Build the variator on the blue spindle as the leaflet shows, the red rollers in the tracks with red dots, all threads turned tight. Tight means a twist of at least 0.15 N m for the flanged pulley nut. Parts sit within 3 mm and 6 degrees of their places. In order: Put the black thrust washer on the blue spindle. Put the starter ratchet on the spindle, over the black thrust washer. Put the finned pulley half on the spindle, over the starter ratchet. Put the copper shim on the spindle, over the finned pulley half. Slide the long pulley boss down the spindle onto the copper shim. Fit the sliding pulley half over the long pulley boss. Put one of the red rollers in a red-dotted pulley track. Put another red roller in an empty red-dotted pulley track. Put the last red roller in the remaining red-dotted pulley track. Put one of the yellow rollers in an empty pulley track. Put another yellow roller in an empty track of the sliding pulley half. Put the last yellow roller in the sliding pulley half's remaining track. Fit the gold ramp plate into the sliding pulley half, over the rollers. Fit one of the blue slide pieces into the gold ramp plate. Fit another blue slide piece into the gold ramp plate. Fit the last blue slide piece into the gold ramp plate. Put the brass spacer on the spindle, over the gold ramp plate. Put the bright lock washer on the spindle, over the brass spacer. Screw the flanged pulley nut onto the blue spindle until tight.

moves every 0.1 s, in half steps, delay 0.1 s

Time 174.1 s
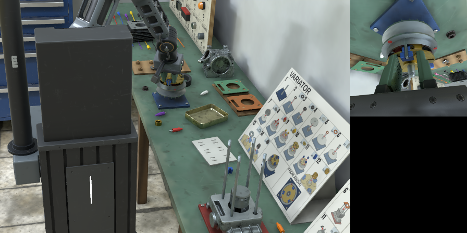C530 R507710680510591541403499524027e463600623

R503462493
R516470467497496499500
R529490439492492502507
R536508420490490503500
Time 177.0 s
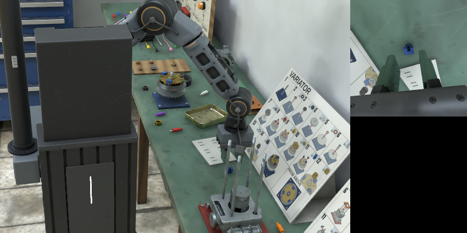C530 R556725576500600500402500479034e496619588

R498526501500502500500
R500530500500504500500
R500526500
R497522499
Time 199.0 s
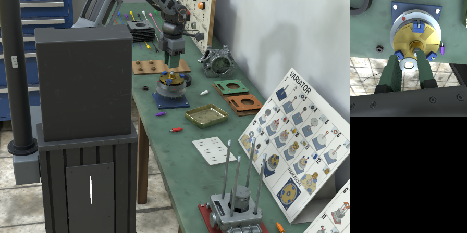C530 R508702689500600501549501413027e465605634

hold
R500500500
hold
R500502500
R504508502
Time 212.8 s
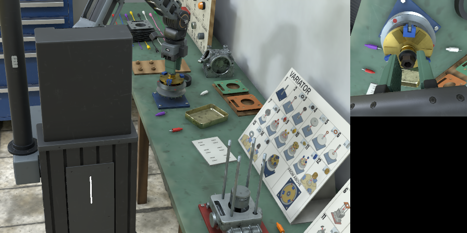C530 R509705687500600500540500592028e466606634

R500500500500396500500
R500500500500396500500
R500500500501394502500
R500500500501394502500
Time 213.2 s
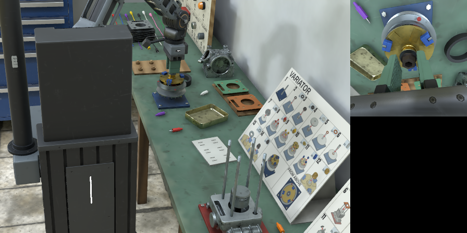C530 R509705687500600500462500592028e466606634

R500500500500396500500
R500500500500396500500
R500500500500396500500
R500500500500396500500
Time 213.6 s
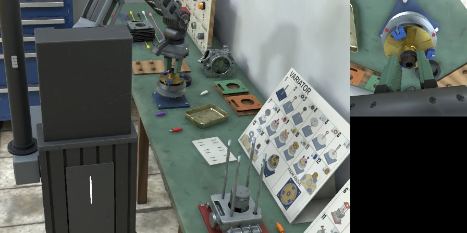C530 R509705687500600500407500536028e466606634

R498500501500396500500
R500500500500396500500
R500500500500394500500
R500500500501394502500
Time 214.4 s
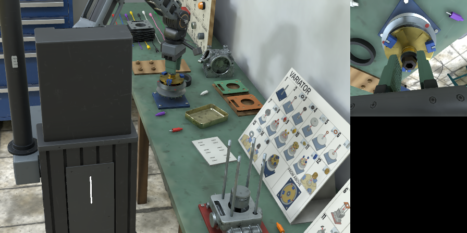C530 R509705687500600500458500409028e466606634

R500500500500440500500
R500500500500480500500
hold
R500500500500500500472
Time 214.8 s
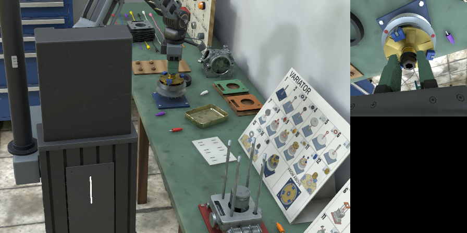C530 R510705687500600500504500400028e466606634

hold
hold
hold
hold
hold
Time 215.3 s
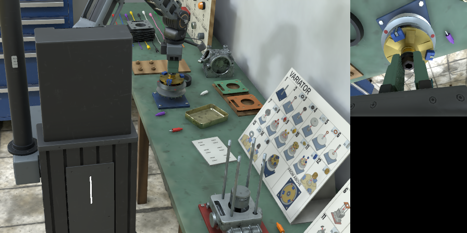C530 R509705687500600500504500400018e466606634

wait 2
R500500500500546500500
R500500500500590500500
R500500500500604500500
R500500500500604500500
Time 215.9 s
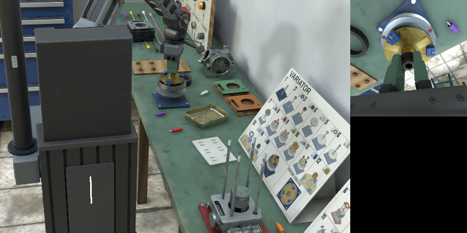C530 R509705687500600500471500404018e467606634

R501500502499604498500
R501500502499606498500
R501500502499606498500
R501500502499604498500
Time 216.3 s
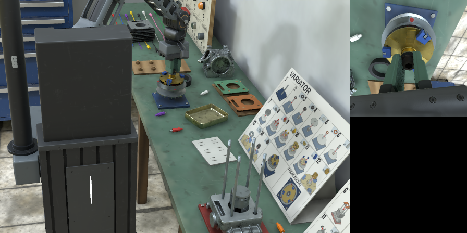C530 R509705686500600500411500455018e466606634

R502500503499604498500
R502500503500604500500
R502500503499604498500
R504500502499604498500
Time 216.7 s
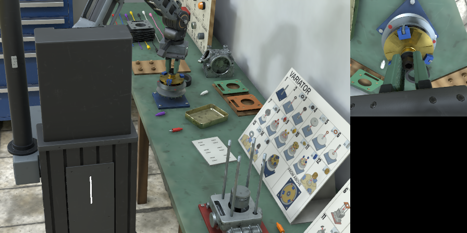C530 R509705686500600500406500533018e466606634

R504500502499604498500
R504500502499606498500
R504500502499606498500
R504500502499604498500
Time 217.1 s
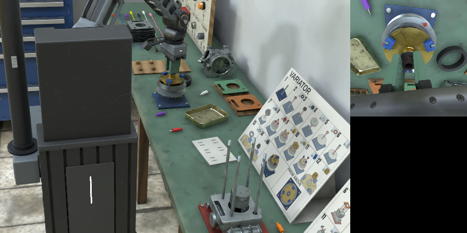C530 R509705687499600500458500591018e466606634

R505500501499604498500
R504500500499604498500
R504500500499604498500
R504500500497606499500
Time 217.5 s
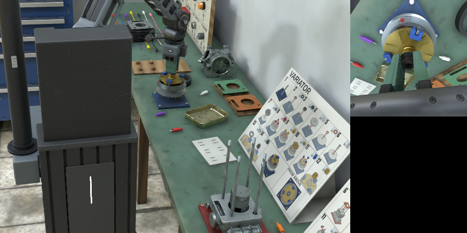C530 R509706687499600501536500593018e466606634

R504500500497606499500
R503500498497604499500
R503500498497604499500
R503500498497604499500
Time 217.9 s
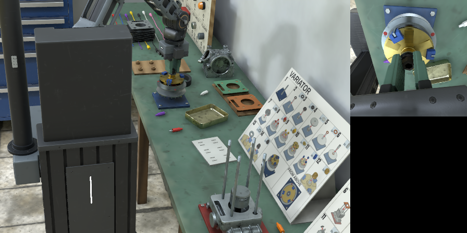C530 R509706687499600501593500538018e466606634

R503500498497604499500
R502500499497598499510
R502500499497560499500
R501500497497520499500
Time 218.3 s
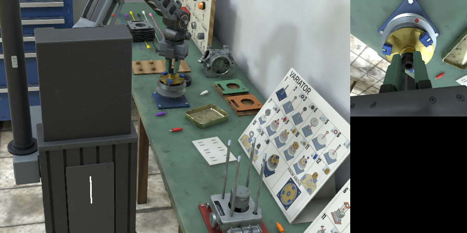C530 R509706687500600501592501461018e467606634

hold
hold
hold
R499500503500492500500
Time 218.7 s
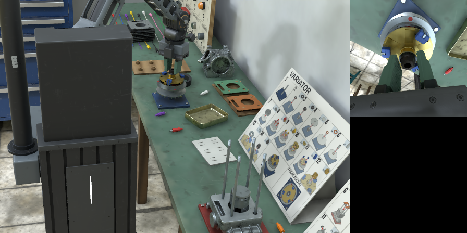C530 R509706687500600500588500453028e467606634

R498500501500454500500
R500500500500414500500
R500500500501398502500
R500500500501396502500
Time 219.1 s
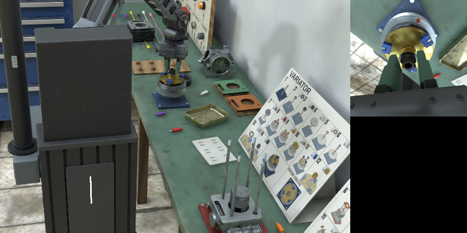C530 R509706687500600500599500486028e466606634

R500500500500396500500
R502500499500396500500
R502500499501396502500
R500500500501396502500
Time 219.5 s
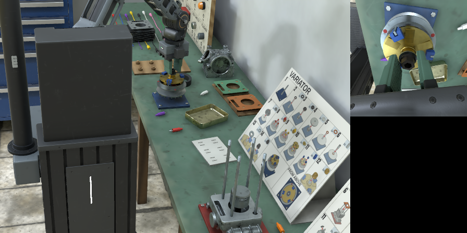C530 R509706687500600500579500561028e467606635

R500500500500396500500
R500500500500396500500
R500500500500396500500
R500500500501394502500
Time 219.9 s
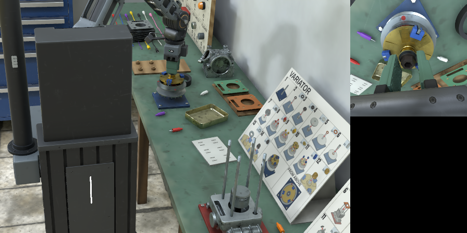C530 R509706687500600500511500599028e467606635

R500500500501394502500
R500500500500396500500
R500500500500396500500
R500500500500396500500
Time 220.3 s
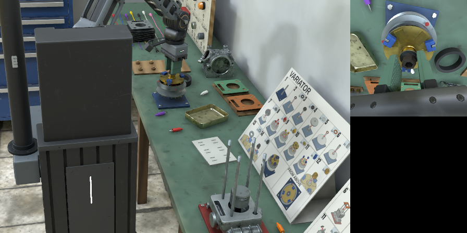C530 R509706687500600500436500577028e467606634

R500500500501396502500
R500500500501396502500
R500500500500394500500
R500500500500394500500
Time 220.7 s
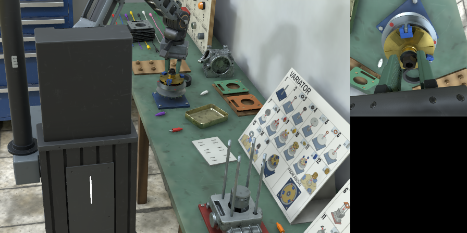C530 R509706687500600500400500507028e467606634

R500498500500396500500
R500498500500396500500
R500500500501396502500
R500500500501396502500
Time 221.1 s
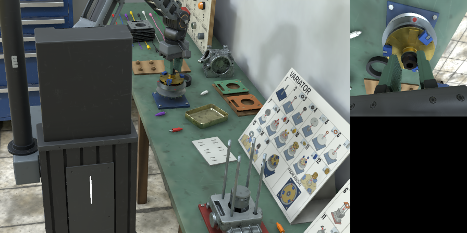C530 R510705687500600500426500433028e467606635

R500500500500396500500
R500500500500402500500
R500500500500440500500
R500500500500480500500
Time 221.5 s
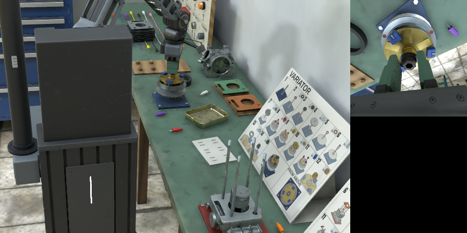C530 R509706687500600500495500400028e467606635

hold
R500500500500500500472
R500500500
hold
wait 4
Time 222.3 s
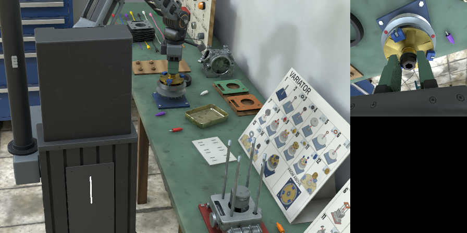C530 R509706687500600500504500400028e467606635

hold
hold
hold
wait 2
R500500500500546500500
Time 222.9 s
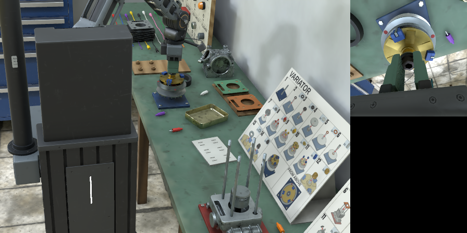C530 R509706687500600499504499400018e467606635

R500500500500590500500
R500500500500604500500
R500500500500604500500
R499500503499604498500
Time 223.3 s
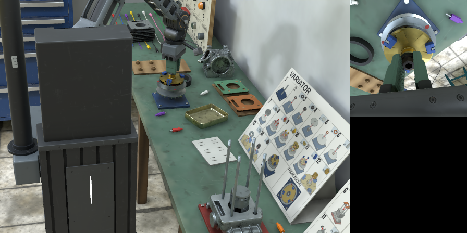C530 R509706687500600500461500408018e467606634

R501500502499604498500
R501500502499604498500
R502500503499606498500
R502500503500606500500
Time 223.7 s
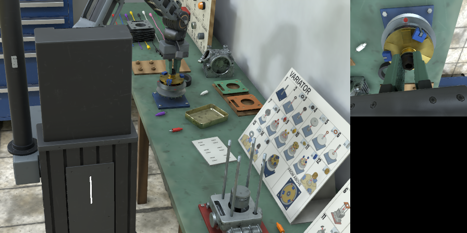C530 R509706686500600500404500473018e467606634

R502500503500604500500
R502500503499604498500
R504500502499604498500
R504500502499604498500
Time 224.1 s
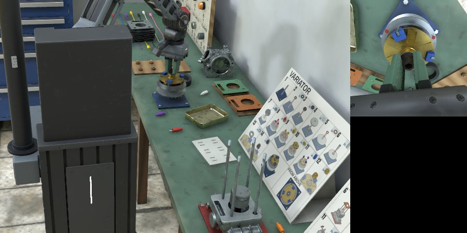C530 R509706686500600500414500551018e466606634

R504500502499604498500
R504500502499606498500
R504500502499606498500
R505500501499604498500
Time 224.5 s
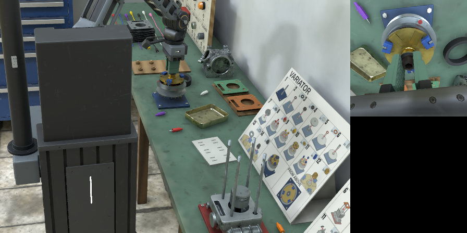C530 R509706687499600500478500597018e467606634

R505500501499604498500
R504500500498604497500
R504500500496604498500
R504500500497604499500
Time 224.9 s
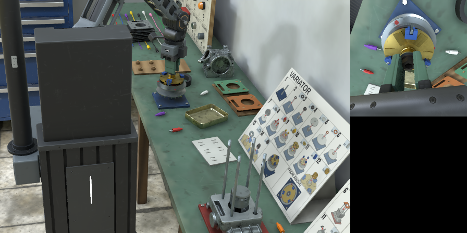C530 R509706687499600501555500584018e467606634

R503500498499604498500
R503500498497606499500
R503500498497606499500
R503500498497604499500
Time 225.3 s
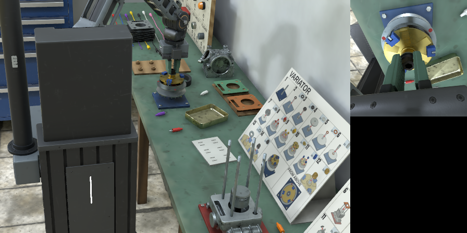C530 R509706687500600501598500518018e467606634

R502500499497596499510
R501500497499560498500
hold
R501500497498502501500
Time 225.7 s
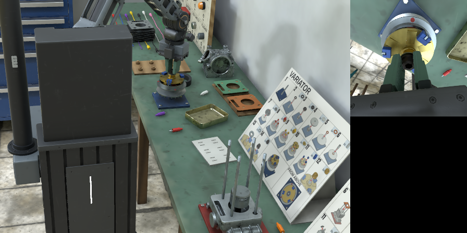C530 R509706687500600501589500455018e467606634

R501500497498500501500
hold
R498500501500492500500
R498500501500454500500
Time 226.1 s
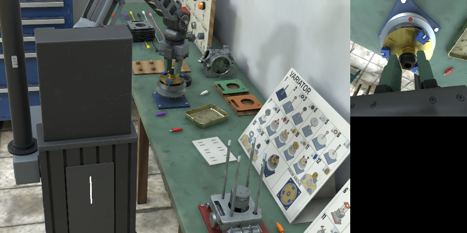C530 R509706687500600500588500453028e467606635

R500500500500414500500
R500500500500398500500
R500500500500396500500
R500500500501396502500
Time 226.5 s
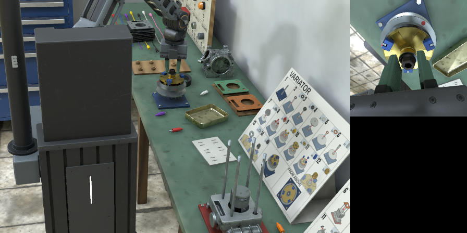C530 R509706687500600500600500506028e467606635

R502500499501396502500
R502500499501396502500
R500500500500396500500
R500500500500396500500
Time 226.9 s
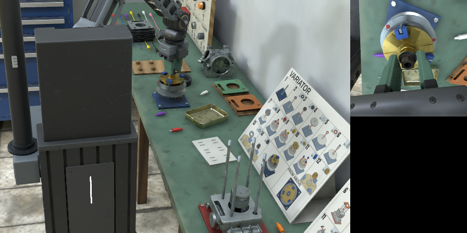C530 R509706687500600500565500576028e467607635

R500500500501396502500
R500500500501396502500
R500500500500394500500
R500500500500394500500
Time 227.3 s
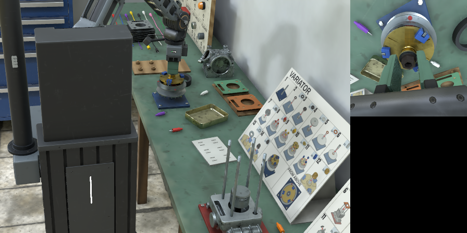C530 R509706687500600500491500600028e467607635

R500500500501396502500
R500500500501396502500
R500500500500396500500
R500500500500396500500
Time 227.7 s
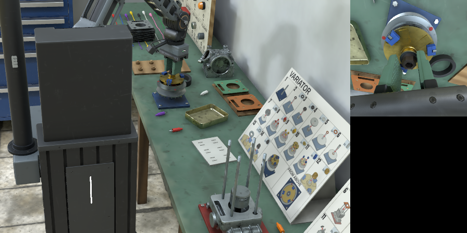C530 R509706687500600500422500562028e467607635

R500498500501396502500
R500498500501396502500
R500500500500396500500
R500500500500394500500
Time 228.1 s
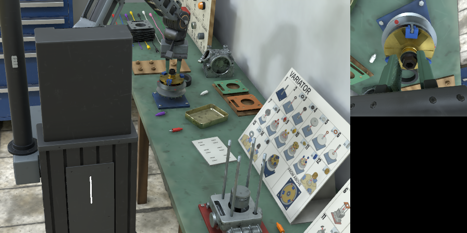C530 R509706687500600500401500487028e467607635

R500500500500394500500
R500500500501396502500
R500500500501396502500
R500500500502396499500
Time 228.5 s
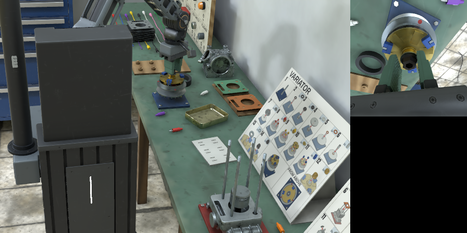C530 R509706687500600500441500419028e467607635

R500500500502402499500
R500500500500440500500
R500500500500480500500
hold
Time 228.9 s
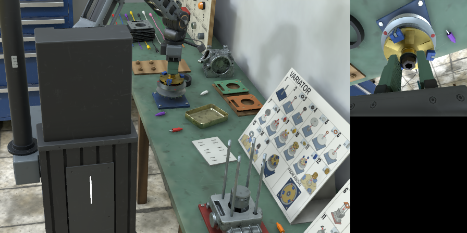C530 R509706687500600500503500400028e467606635

R500500500500500500472
hold
hold
hold
hold
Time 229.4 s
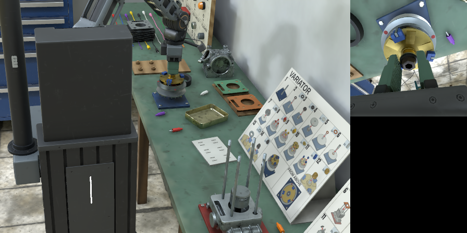C530 R509706687500600500505500400028e467606635

hold
hold
hold
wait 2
R500500500500546500500
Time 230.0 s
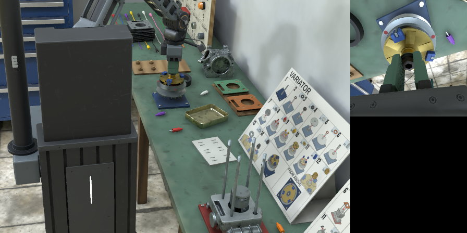C530 R509706687500600500504500400018e467606635

R500500500500590500500
R500500500500604500500
R498500501500604500500
R499500503500604500500
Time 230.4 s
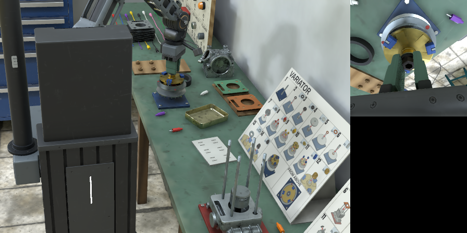C530 R509706687500600500452500412018e467606634

R499500503500604500500
R501500502499606498500
R502500503497606499500
R502500503500604500500
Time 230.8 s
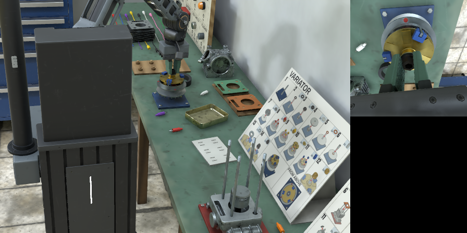C530 R509706686500600500404500474018e467606634

R502500503500604500500
R502500503499604498500
R504500502499604498500
R504500502499606498500
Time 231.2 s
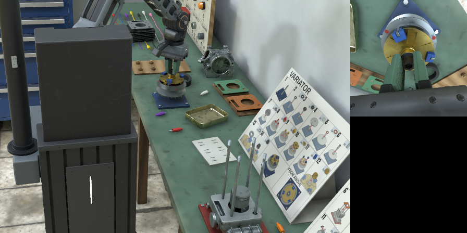C530 R509706686500600500414500551018e467606635

R504500502499606498500
R504500502499604498500
R504500502499604498500
R505500501498604497500
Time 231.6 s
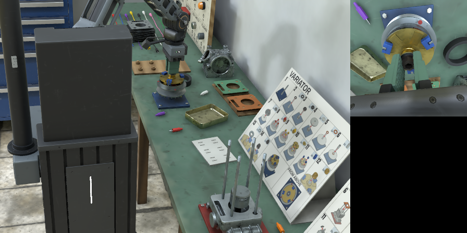C530 R509706687499600500468500595018e467607635

R505500501498604497500
R504500500499604498500
R504500500499606498500
R504500500499606498500
